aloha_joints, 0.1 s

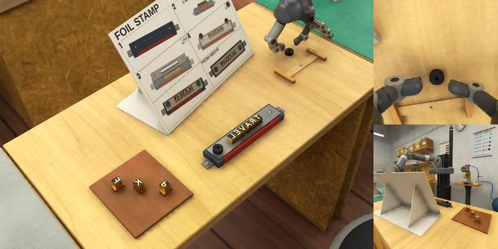R joints 38 77 60 95 122 -70 -9, 629 37 28, 0 0 -100, -18 -98 0, 35, tips 0 -31 158, 30 125 157, 0 28 160, -30 124 157. Torso joints 912. Camera -109 920 882, 58 -38 -72, -61 -79 -7
[0.655, 1.341, 1.046, 1.662, 2.124, -1.222, -0.164, 0.23, 0.000, -0.031, 0.158, 0.030, 0.125, 0.157, 0.000, 0.028, 0.160, -0.030, 0.124, 0.157, 0.912]

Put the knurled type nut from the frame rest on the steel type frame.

[0.660, 1.361, 1.050, 1.659, 2.104, -1.228, -0.245, 0.23, 0.000, -0.031, 0.157, 0.030, 0.126, 0.157, 0.000, 0.028, 0.160, -0.030, 0.124, 0.157, 0.912]
